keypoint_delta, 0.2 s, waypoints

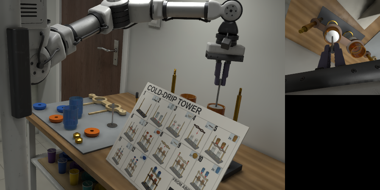R 273 247 992, 0 100 0, -100 0 4, 10. Base. Camera 548, 2 30 95, 100 -8 0

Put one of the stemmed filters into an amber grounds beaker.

R500522500495500500504500500
